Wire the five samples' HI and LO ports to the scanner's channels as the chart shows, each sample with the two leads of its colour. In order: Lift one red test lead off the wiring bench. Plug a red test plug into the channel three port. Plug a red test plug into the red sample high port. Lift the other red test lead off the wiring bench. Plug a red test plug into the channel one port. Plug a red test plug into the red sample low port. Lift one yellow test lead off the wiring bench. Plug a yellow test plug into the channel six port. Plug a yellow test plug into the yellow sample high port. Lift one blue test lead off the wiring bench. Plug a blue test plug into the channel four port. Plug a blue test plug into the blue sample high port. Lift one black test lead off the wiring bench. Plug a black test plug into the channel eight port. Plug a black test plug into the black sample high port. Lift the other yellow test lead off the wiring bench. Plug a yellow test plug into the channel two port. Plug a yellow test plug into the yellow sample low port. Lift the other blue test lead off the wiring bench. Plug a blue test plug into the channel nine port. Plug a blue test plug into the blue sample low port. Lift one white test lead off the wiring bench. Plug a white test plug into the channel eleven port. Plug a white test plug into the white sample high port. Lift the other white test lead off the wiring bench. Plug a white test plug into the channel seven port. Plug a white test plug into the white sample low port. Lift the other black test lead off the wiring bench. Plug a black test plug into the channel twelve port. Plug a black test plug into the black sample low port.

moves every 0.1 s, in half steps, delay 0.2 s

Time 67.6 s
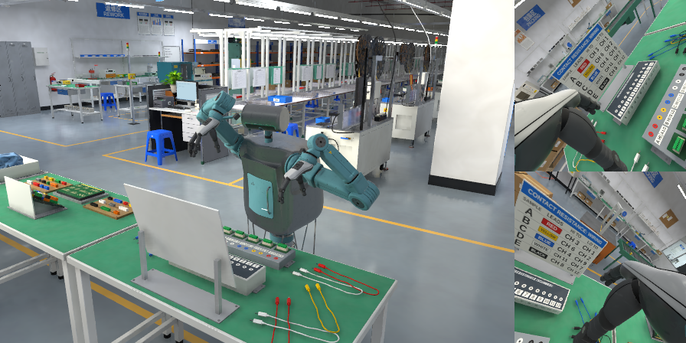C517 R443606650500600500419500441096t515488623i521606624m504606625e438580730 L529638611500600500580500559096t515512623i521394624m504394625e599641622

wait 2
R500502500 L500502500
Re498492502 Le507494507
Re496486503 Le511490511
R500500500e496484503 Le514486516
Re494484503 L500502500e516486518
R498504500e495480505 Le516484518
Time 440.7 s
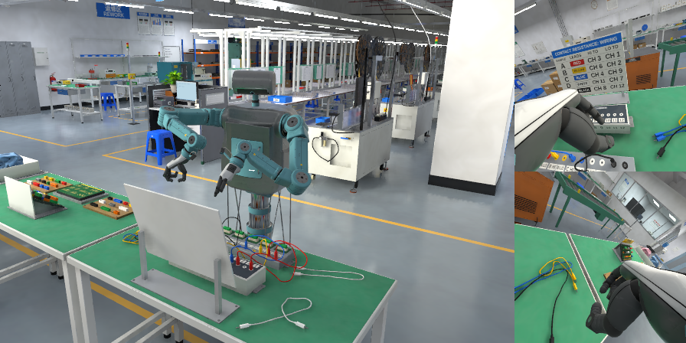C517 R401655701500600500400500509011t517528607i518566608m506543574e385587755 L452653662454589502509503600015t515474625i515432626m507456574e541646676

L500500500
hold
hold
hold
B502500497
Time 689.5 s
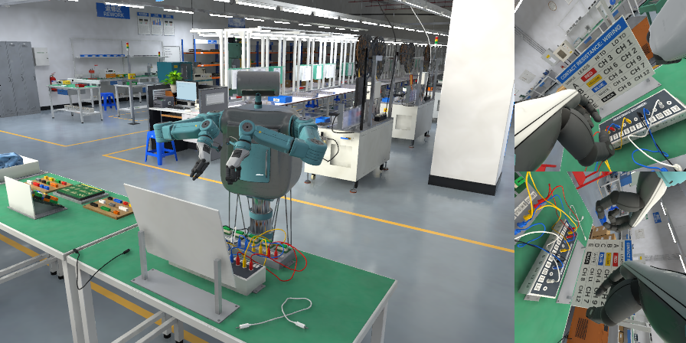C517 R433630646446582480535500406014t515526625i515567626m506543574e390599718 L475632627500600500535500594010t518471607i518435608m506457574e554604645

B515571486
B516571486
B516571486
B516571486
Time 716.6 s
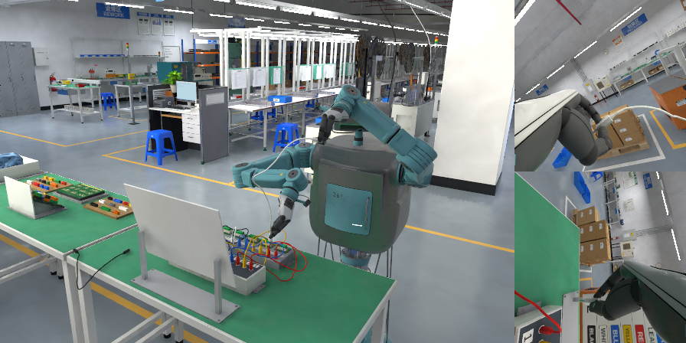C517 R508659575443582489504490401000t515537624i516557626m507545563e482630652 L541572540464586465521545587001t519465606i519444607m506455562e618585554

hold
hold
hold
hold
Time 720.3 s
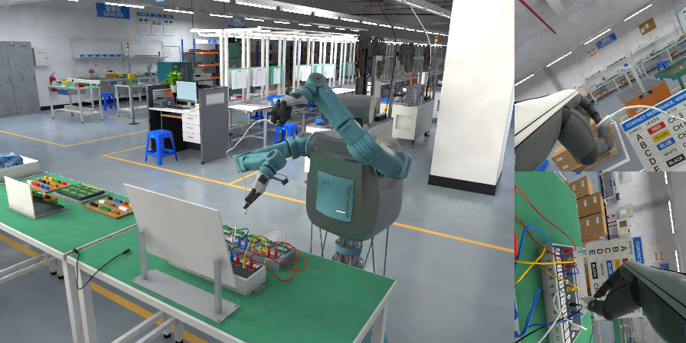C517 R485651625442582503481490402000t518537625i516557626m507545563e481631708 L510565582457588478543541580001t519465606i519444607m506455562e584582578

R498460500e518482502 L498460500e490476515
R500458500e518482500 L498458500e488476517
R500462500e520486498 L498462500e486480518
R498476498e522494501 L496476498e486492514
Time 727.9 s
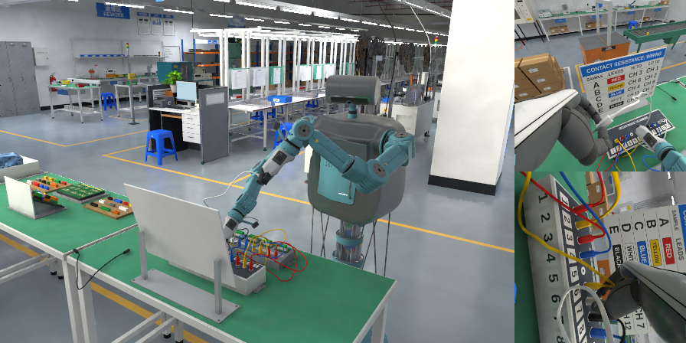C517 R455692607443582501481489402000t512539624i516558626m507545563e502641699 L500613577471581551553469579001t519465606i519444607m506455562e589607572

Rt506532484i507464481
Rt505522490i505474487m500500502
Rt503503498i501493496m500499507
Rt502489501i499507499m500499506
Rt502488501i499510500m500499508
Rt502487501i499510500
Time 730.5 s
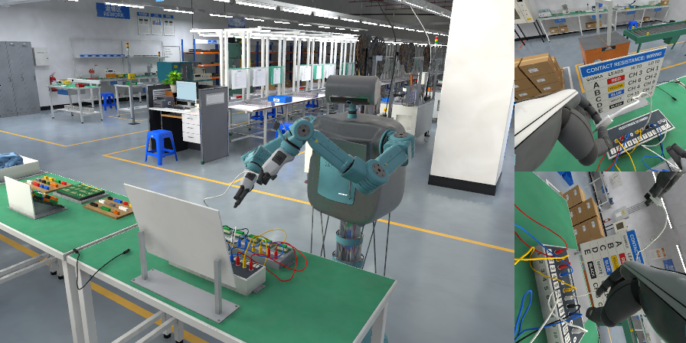C517 R476651625453588496482486403015t515526625i515568625m507543574e490631720 L500613577471581551553469579001t519465606i519444607m506455562e589607572

R526394499488498468500
R522394483488496468500
R520398466488496466500
R516406450488496466500
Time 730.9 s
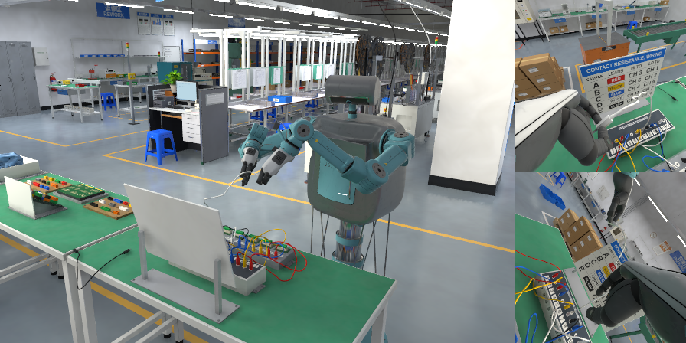C517 R483631629476596486480481404014t515526625i515568625m507543574e487624720 L500613577471581551553469579001t519465606i519444607m506455562e589607572

R516414437486496468500
R515426425486496468500
R514438417486498466500
R517456413484498466500
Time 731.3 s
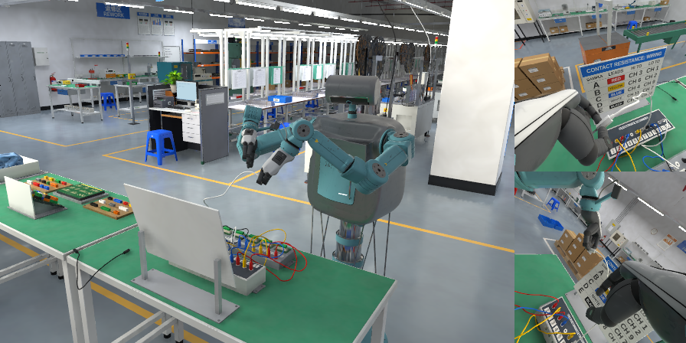C517 R488610621499597478478478405014t515526625i515568625m507543574e486615706 L500613577471581551553469579001t519465606i519444607m506455562e589607572

R515470411484496466500
R505486406484496468500
R498500403485498472500
R490510418492500483500
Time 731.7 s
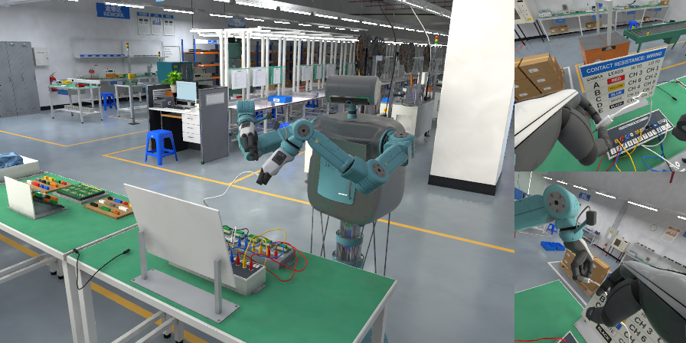C517 R493597601527591468475474407014t515526625i515568625m507543574e490610691 L500613577471581551553469579001t519465606i519444607m506455562e589607572

R485510440
R490506469
R495504489498502502500
R498502500
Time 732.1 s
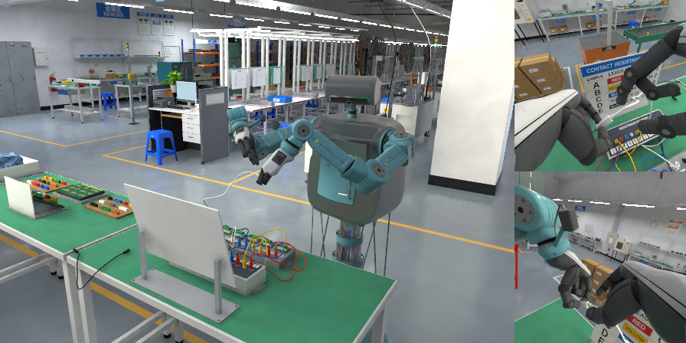C517 R493598584540584463473473408014t515526625i515568625m507543574e496607680 L500613577471581551553469579001t519465606i519444607m506455562e589607572

hold
hold
hold
hold
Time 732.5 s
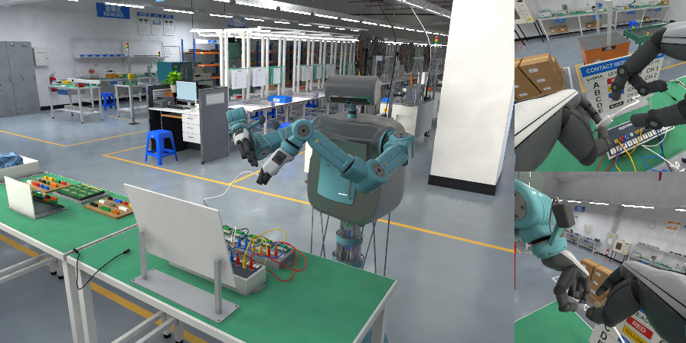C517 R492598582540584462472472408015t515526625i515568625m507543574e496607679 L500613577471581551553469579001t519465606i519444607m506455562e589607572

R502504500489494505500
R504510500478488511500
R506514501474486513500
R508512501474486513500
R506512501474486513500
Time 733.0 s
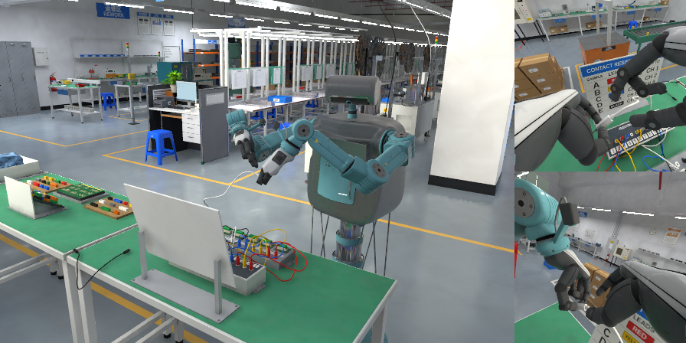C517 R492599582538582458477464409015t515526625i515568625m507543574e496610680 L500613577471581551553469579001t519465606i519444607m506455562e589607572

R506512501474484513500
R506514501474484513500e500528518
R506514501474486513500e495522522
R506514501474486513500
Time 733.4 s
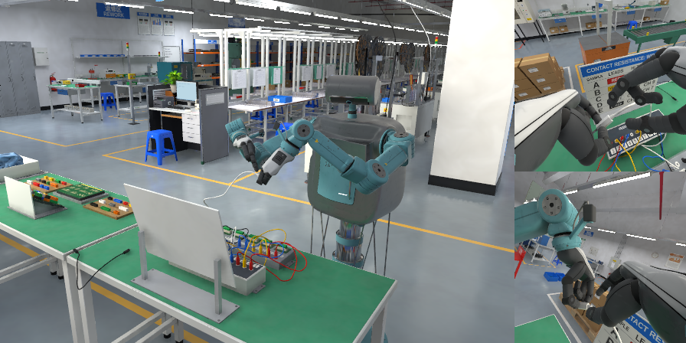C517 R493601582535578448489448415014t515526625i515568625m507543574e497619683 L500613577471581551553469579001t519465606i519444607m506455562e589607572

R506512499476486511500
R507516491485490508500
R510520485 Lt501484492i504516488
R510516485500500500500
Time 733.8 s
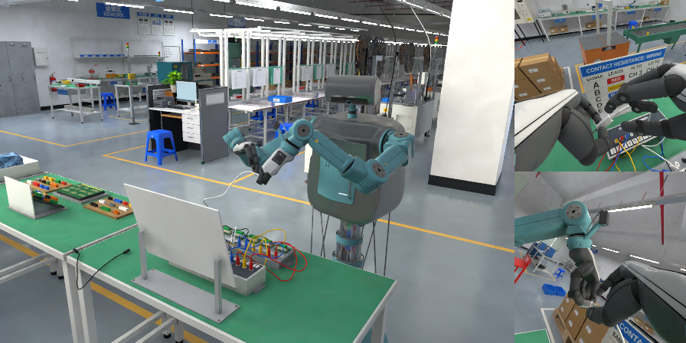C517 R495604582534570438504433426015t515526625i515568625m507543574e498624686 L500613577471581551553469579001t519465606i519444607m506455562e589607572

R505512489
R503508494
hold
hold
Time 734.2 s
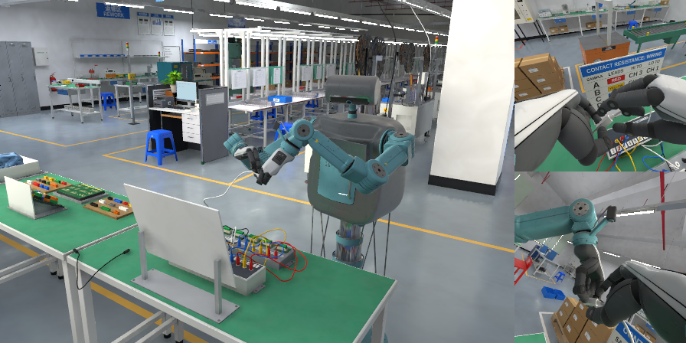C517 R497607579534569436507430429014t515526625i515568625m507543574e500625684 L500613577471581551553469579001t518465606i519444607m506455562e589607572

hold
Rt500506500i500495500
hold
Ri500495500
Rt500505500i500495500
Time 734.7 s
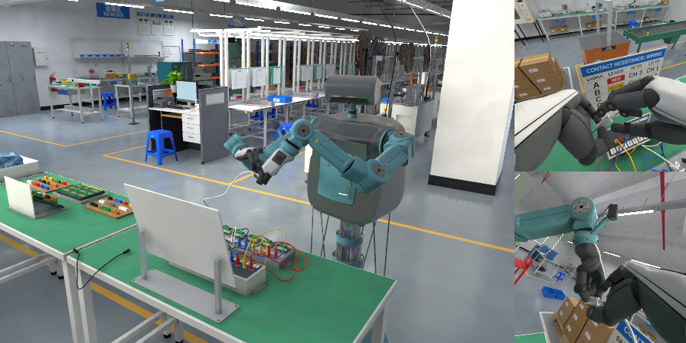C517 R497608579534569436507430429011t515529625i515566626m507543574e500626684 L500613577471581551553469579001t518465606i519444607m506455562e589607572

Rt500504500i501495500
Rt500505500i501494500
Rt500505500i501494500
Rt500501499i500498499
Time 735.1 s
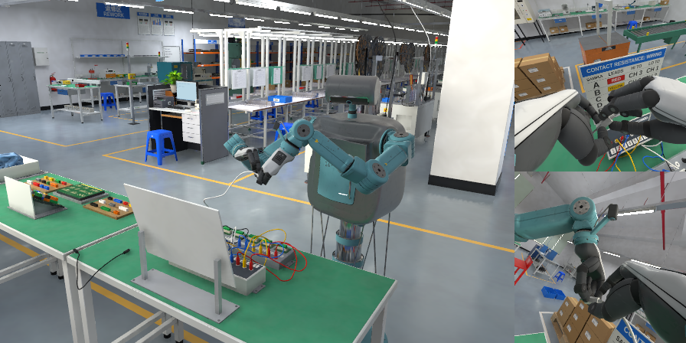C517 R497608579534569436507430429002t515534625i516560626m507543574e500626684 L500613577471581551553469579001t518465606i519444607m506455562e589607572

R500500500t501510496i502490496m500500498
Rt502519492i503481491m500500497
Rt503526489i505475488m500500497
Rt502524490m500500497
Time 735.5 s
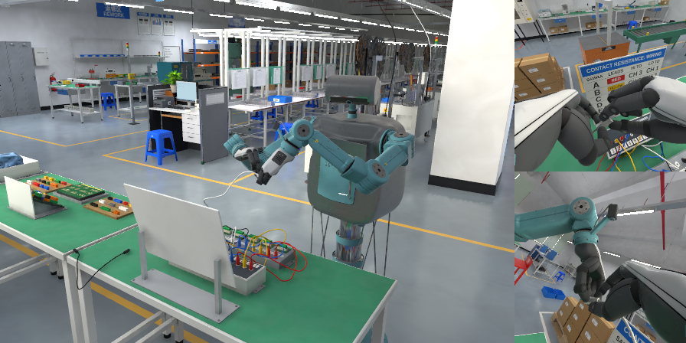C517 R497608579534569436507430429000t516536624i516558625m507543573e500626684 L500613577471581551553469579001t518465606i519444607m506455562e589607572

Rm500500497
Ri505476489m500500497
Rm500500497
hold
Rm500500497
Lt501488495i503513491
Rm500500497 Lt500496498i501505497
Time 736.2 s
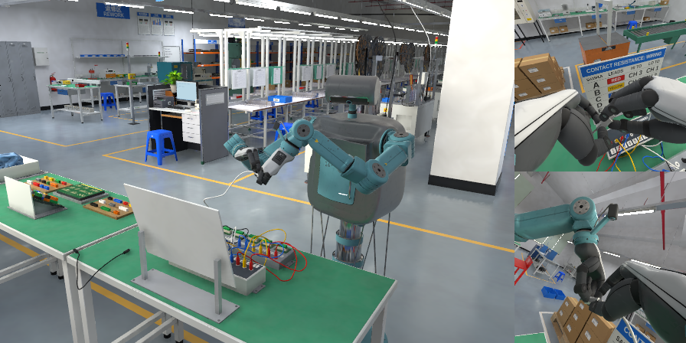C517 R497608579534569436507430429000t515537624i516557625m507544567e500626684 L500613577471581551553469579001t518465606i519444607m506455562e589607572

Lt500501500i500499500
Lt500501500
Rm500501498 Lt500502501i500499500
Lt500503501i500498499
Lt499506499i499494499m500501502
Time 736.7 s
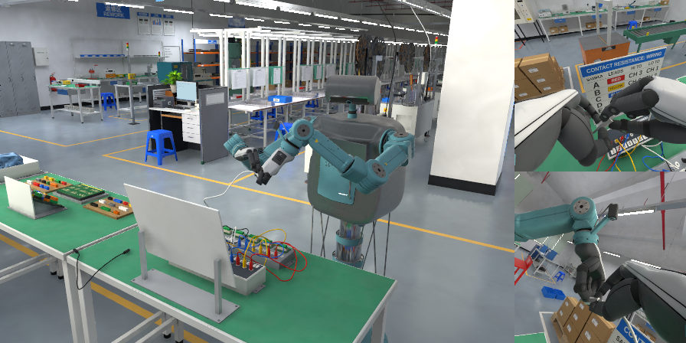C517 R497608579534569436507430429000t515537624i516557625m507544564e500626684 L500613577471581551553469579003t518466606i518442607m506455562e589607572

Lt499506500i499493500m500502506
Lt499503500i499495501m500502507
Lt500499500m500501507
L500498500m500500506
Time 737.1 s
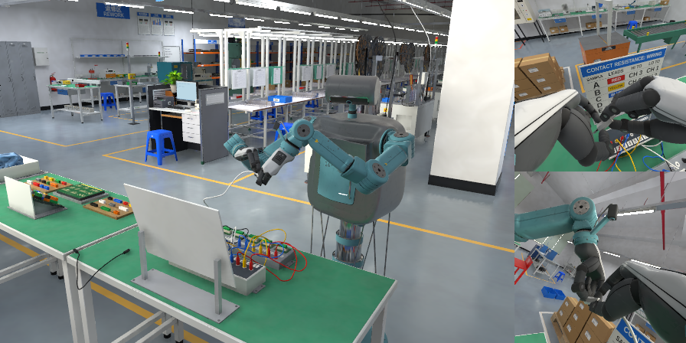C517 R497608579534569436507430429000t515537624i516557625m507545563e500626684 L500613577471581551553469579011t517472606i518437607m506456564e589607572

L502492496t500499500
L505484491m500499503
L510472481
L515466476m500500501
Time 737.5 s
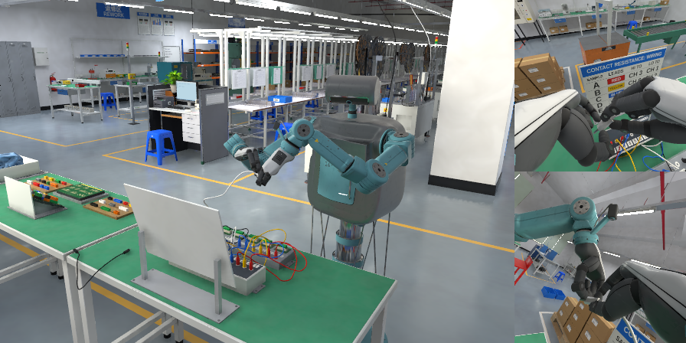C517 R497608579534569436507430429000t515537624i516557625m507545563e500626684 L500613577471581551553469579011t517471606i517435608m506457572e589607572

R495502505507506507500 L521472478498504502500
R490506513514510516500 L528484485496506502500
R478516532520514521500 L539496495492510501500
R466530550521516523500 L548506504490516503500
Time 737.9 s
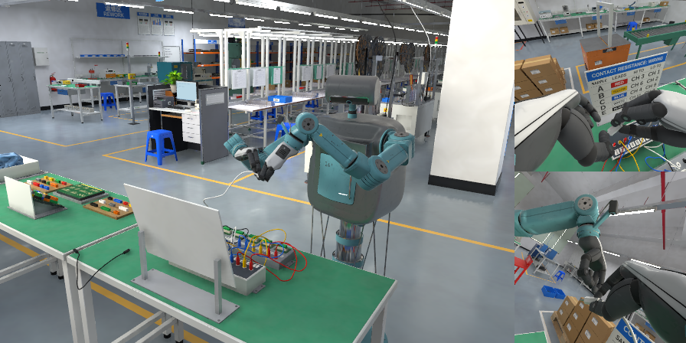C517 R496608579532570437507431428000t515537624i516557625m507545563e499625684 L504606572471581551554470579011t517471606i517435608m506457574e590603571

R452542567521518523500 L553516511490516503500
R447548574521516523500 L553524512492516501500
R446554576522516521500 L551530514492514501500
R448558576520514521500t504524489 L547534514492514501500
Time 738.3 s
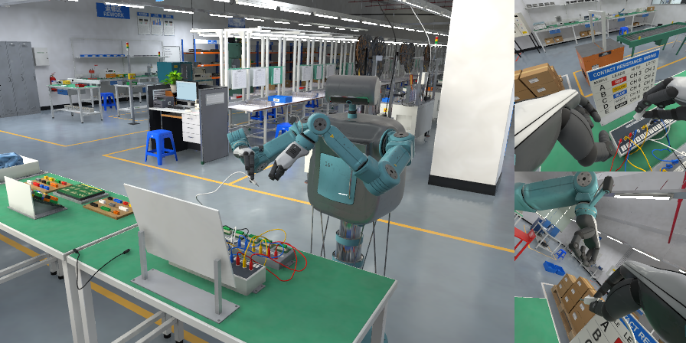C517 R489614589513583445508444418000t515537624i516557625m507545563e494625694 L513607572474584548561476575011t517471606i517435608m506457574e598608567

R453560575518512518500 L541538513492516503500
R453562575518512518500 L535538510492516503500
R455564575518514518500 L523530507492514501500
R459566574516514518500 L512516503494510499500
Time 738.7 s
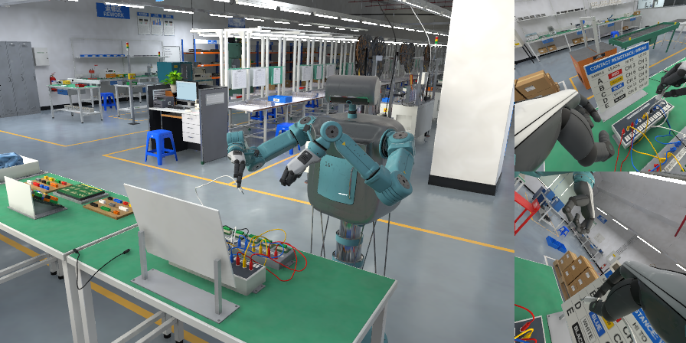C517 R477626605495590457506457410000t515537624i516557625m507545563e490628708 L523614575477587545569482570011t517471606i517435608m506457574e607615564

R461570572516512518500 L502506502496506500500
R463576572518512518500
R467580569520514519500
R474582565520516519500 L500500500
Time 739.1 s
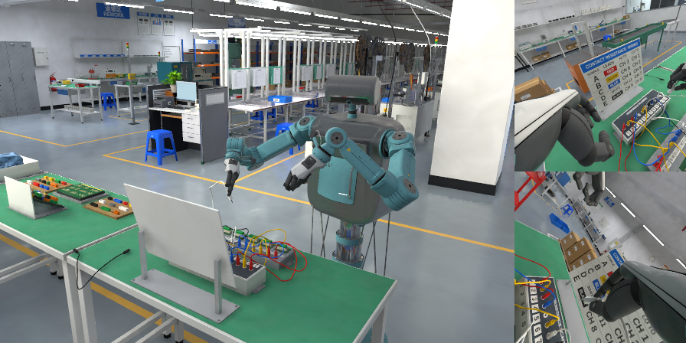C517 R467640621479593469502468405000t515537624i516557625m507545563e490632723 L526619576480588542574486565011t517471606i517435608m506457574e612618563

R480586562520516521500
R485592561521516523500
R491598553523518523500
R499600544523518523500
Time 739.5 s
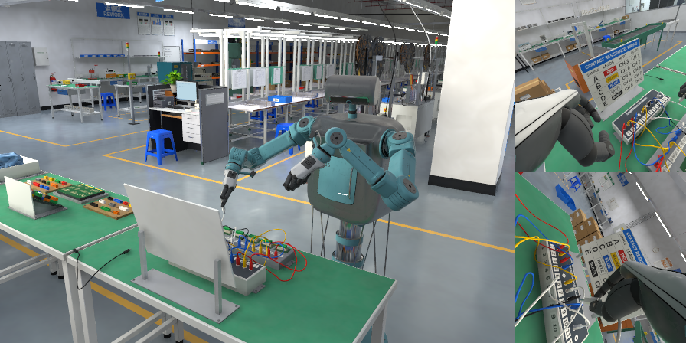C517 R461658636463592485495482402000t516537623i516557625m507545563e494635735 L526619576480589542575486565011t517471606i517435608m506457574e612618563

R504604533521516523500
R509602525518514520500
R508586517511508511500
R507562511
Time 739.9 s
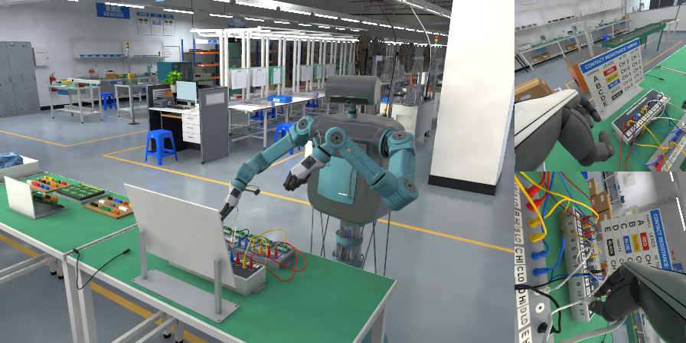C517 R459678647448585504485496401000t516537623i516557625m507545563e500642739 L526619576480589542575486565011t517471606i517435608m506457574e611618563

R503534506
R502512502
hold
hold
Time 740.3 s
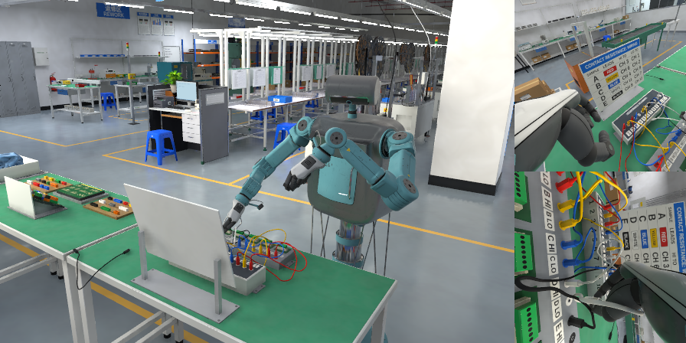C517 R461692650444582510481500402000t516537623i516557625m507545563e505648739 L526619576480589542575486565011t517471606i517435608m506457574e611618563

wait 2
R500480498
R500460496
R503444492502500502500
R507438489
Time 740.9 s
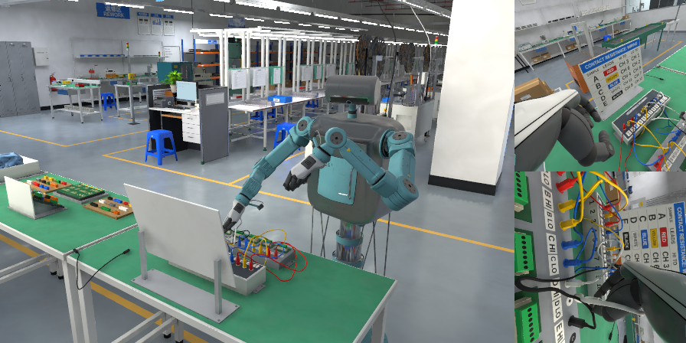C517 R461691649444582510481500402000t516537623i516557625m507545563e505647739 L526619576480589542575486565011t517471606i517435608m506457574e611618563

R512434483e478482483
R517436480
R521438476
R523440473
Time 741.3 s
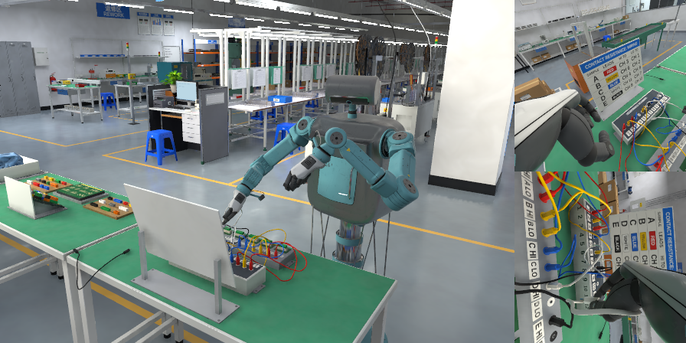C517 R462680648443581511481500402000t516537623i516557625m507545563e501644737 L526619576480589542575486565011t517471606i517435608m506457574e611618563

R526442471
R528442471
R529442475
R531444476
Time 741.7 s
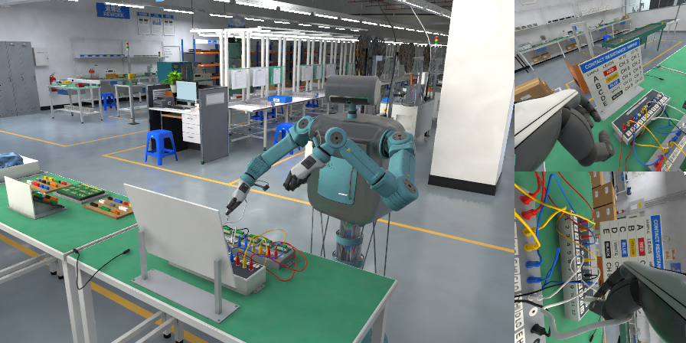C517 R467665642443581511481500402000t516537623i516557625m507545563e498642730 L526619576480589542575486565011t517471606i517435608m506457574e611618563

R533444478
R537446480
R540446483
R542448485
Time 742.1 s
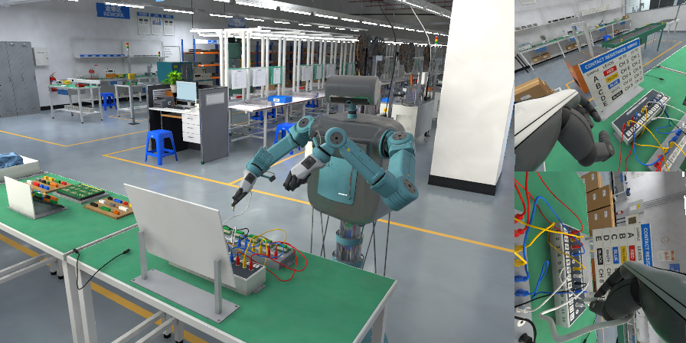C517 R473653637443581511481500402000t516537623i516558625m507545563e496641721 L526619576480589542575486565011t517471606i517435608m506457574e611618563

R542448487
R540450487
R534458488
R525470491
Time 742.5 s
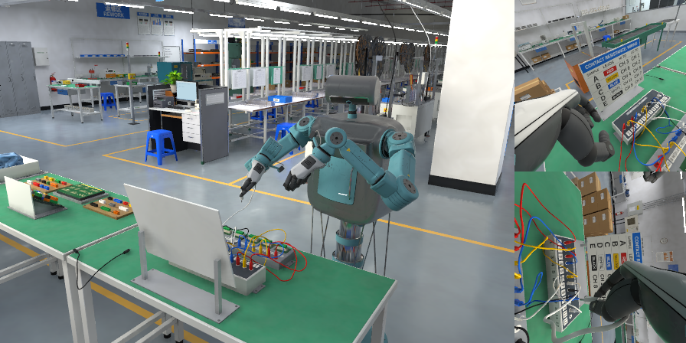C517 R482642634443581511481500402000t516537623i516558625m507545563e495638711 L526619576480589542575486565011t517471606i517435608m506457574e611618563

R513484495
R504494498
hold
hold
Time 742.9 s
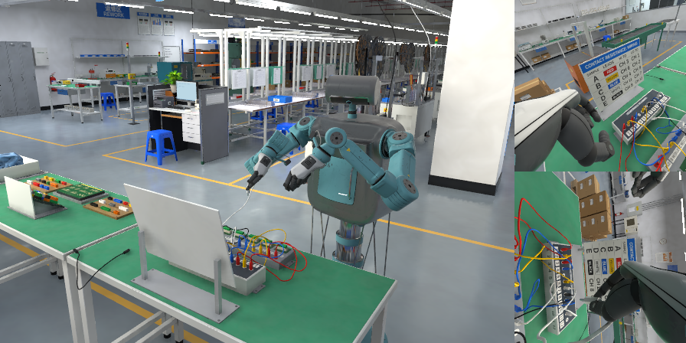C517 R487635632443581511481500402000t516537623i516558625m507545563e495635705 L526619576480589542575486565011t517471606i517435608m506457574e611618563

hold
R495502505500490500500
R489506511500480498500
R484508516500470498500
R482510516498466498500
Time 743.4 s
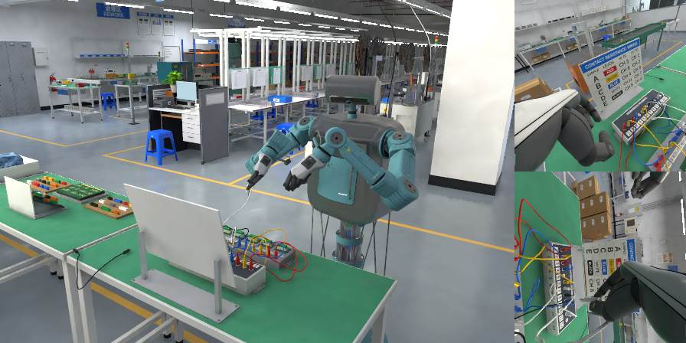C517 R488635632443582510482500402000t516537623i516558625m507545563e495635706 L526619576480589542575486565011t517471606i517435608m506457574e611618563

R480510518498464498500
R480510518498464498500
R480508518498464500500
R480510516498464500500
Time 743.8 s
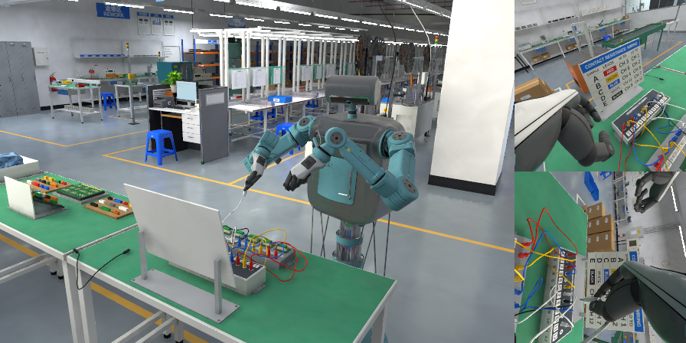C517 R484637634443582498504500400000t516537623i516558625m507545563e493636718 L526619576480589542575486565011t517471606i517435608m506457574e611618563

R480510516498464498500
R480510518498464498500
R478512517498464498500
R476514517498464498500
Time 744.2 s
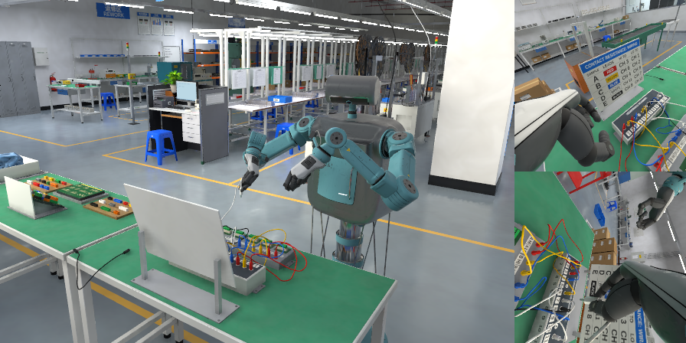C517 R480640637447582480533499406000t516537623i516558625m507545563e492634730 L526619576480589542575486565011t517471606i517435608m506457574e611618563

R474520519500464500500
R471526521500464500500
R467534520500464500500
R463540522498464500500
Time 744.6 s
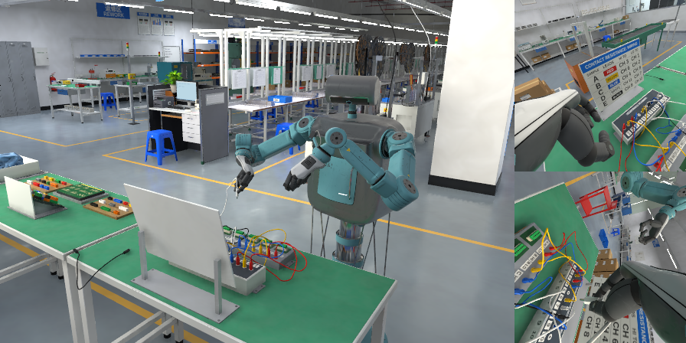C517 R476642640454583468554497416000t516537623i516558625m507545563e492632738 L526619576480589542575486565011t517471606i517435608m506457574e611618563

R463546522498466500500
R463550522500468500500
R468552518502474500500
R470554514500478502500
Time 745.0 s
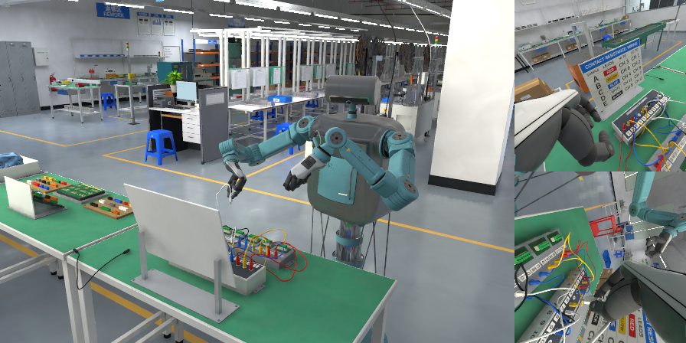C517 R468651645466583455576496435000t516537623i516558625m507545563e493632740 L526619576480589542575486565011t517471606i517435608m506457574e611618563

R474558513500484502500
R479560509500492500500
R485550506502496500500
R490536503
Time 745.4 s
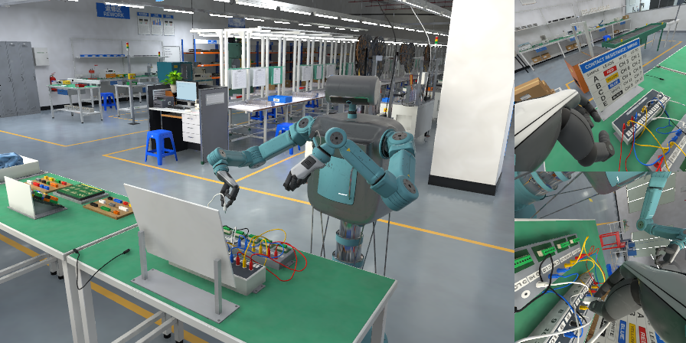C517 R462662648474582450586496449000t516537623i516558625m507545563e493634737 L526619576480589542575486565011t517471606i517435608m506457574e611618563

R494518501
hold
hold
hold
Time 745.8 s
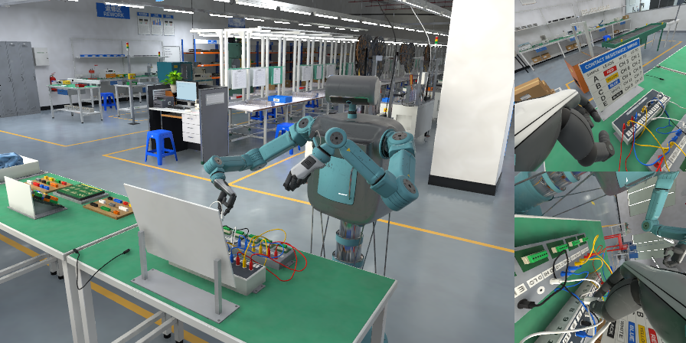C517 R460671649475583450587496450000t516537623i516558625m507545563e494636735 L526619576480589542575486565011t517471606i517435608m506457574e611618563

hold
R500514502500504500500
R500528502500506500500
R500538502500510500500
R500542500500514500500
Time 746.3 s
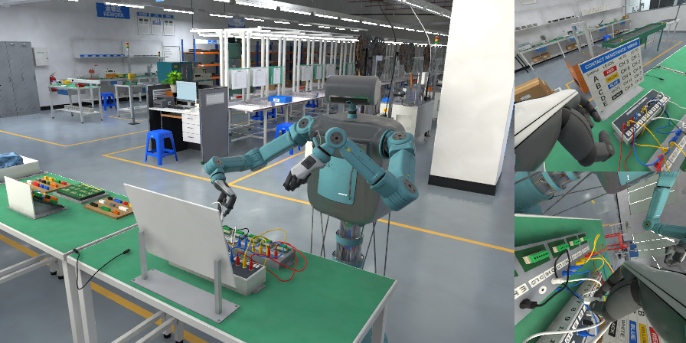C517 R460672649474583450586497449000t516537623i516558625m507545563e494636736 L526619576480589542575486565011t517471606i517435608m506457574e611618563

R502546500500522500500
R502546500500530500500
R502540500500536500500
R504532500500538502500
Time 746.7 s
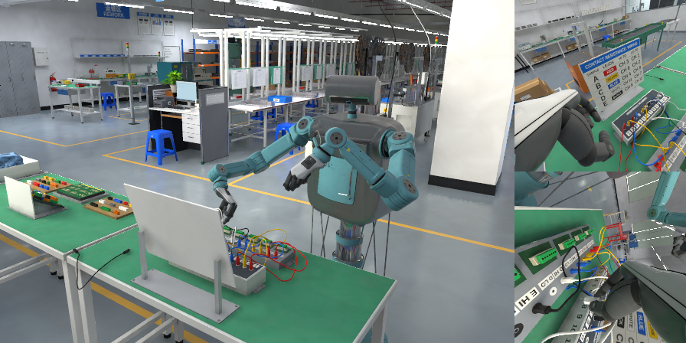C517 R460682649468583454579497438000t516537623i516558625m507545563e498640738 L526619576480589542575486565011t517471606i517435608m506457574e611618563

R504524500500540502500e518508530
R504518500500540500500
R504514500500538500500
R506514499498538500500
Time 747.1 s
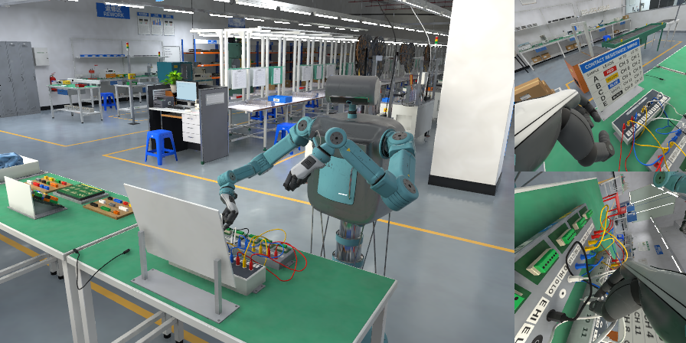C517 R459688650456583466558497419000t516537623i516558625m507545563e502644743 L526619576480589542575486565011t517471606i517435608m506457574e611618563

R506510497498538500500
R504508498500540500500
R504508498500540500500
R504508498500540500500
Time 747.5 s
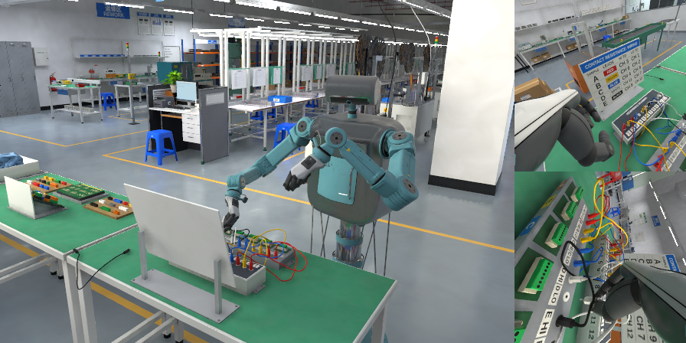C517 R460690650448583478534497406000t516537623i516558625m507545563e506647746 L526619576480589542575486565011t517471606i517435608m506457574e611618563

R504508498500540500500
R504506498500538500500e548544468
R504504498500532500500
R504504500502522500500
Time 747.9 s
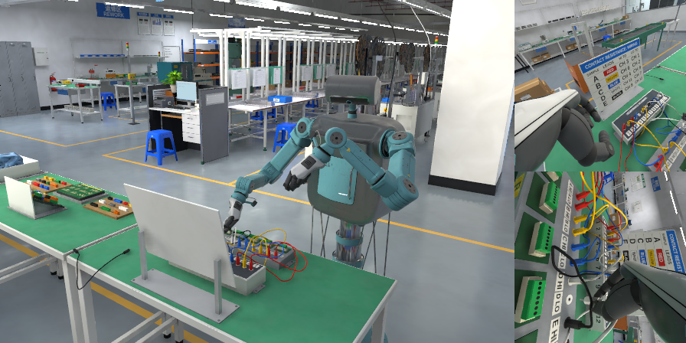C517 R461692650444583494505496400000t516537623i516558625m507545563e514654742 L526619576480589542575486565011t517471606i517435608m506457574e611618563

R500502500502512502500 L500500500
hold
hold
hold
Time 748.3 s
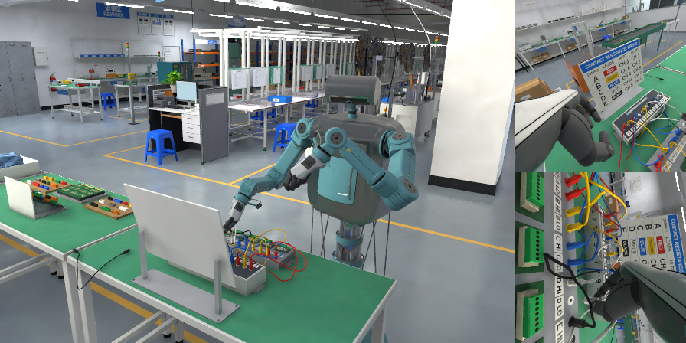C517 R461692651444583502492497400000t516537623i516558625m507545563e520660737 L526619576480589542575486565011t517471606i517435608m506457574e611618563

R502500500
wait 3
R502506504500504498500
R505510507498506498500
R507510509498506498500
R505508507500506500500
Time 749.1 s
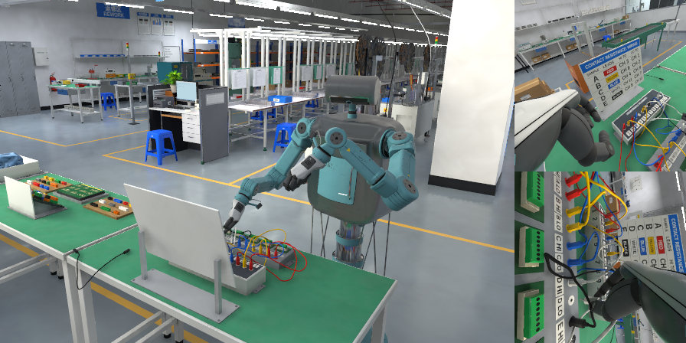C517 R461693651444583503490497401000t516537623i516558625m507545563e521660737 L526619576480589542575486565011t517471606i517435608m506457574e611618563

R503508504500504500500
R502508502
R500508500
R500510500
